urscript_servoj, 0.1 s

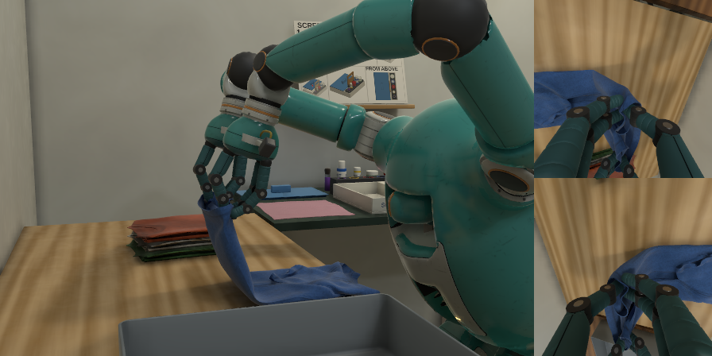R joints 131 56 -74 105 94 -87 -101, 527 -44 173, 30 9 -95, -95 1 -30, 0, tips 0 -7 146, 12 6 146, -12 6 148. L joints 154 62 -105 109 -74 67 74, 526 76 174, 30 -9 -95, 95 1 30, 0, tips 0 7 146, 12 -7 146, -12 -5 147. Torso joints 351. Base. Camera 754 993 357, -30 -94 -14, -95 30 0
servoj([2.2886, 0.9811, -1.2900, 1.8393, 1.6359, -1.5170, -1.7616]) # right
rq_move(255) # right
set_thumb([0.000, -0.007, 0.146]) # right
set_index([0.012, 0.006, 0.146]) # right
set_middle([-0.012, 0.006, 0.148]) # right
servoj([2.6872, 1.0744, -1.8397, 1.8946, -1.2875, 1.1763, 1.2902]) # left
rq_move(255) # left
set_thumb([0.000, 0.007, 0.146]) # left
set_index([0.012, -0.007, 0.146]) # left
set_middle([-0.012, -0.005, 0.147]) # left
set_torso([0.351])
set_base([0.000, 0.000, 0.0000])

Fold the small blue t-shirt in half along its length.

servoj([2.3100, 1.0083, -1.2822, 1.9498, 1.6156, -1.5182, -1.6742]) # right
set_thumb([0.000, 0.012, 0.136]) # right
set_index([0.012, -0.006, 0.140]) # right
set_middle([-0.012, -0.010, 0.140]) # right
servoj([2.6700, 1.1181, -1.7605, 2.0084, -1.3648, 1.2158, 1.4047]) # left
set_thumb([0.000, -0.011, 0.136]) # left
set_index([0.012, 0.005, 0.141]) # left
set_middle([-0.012, 0.011, 0.140]) # left
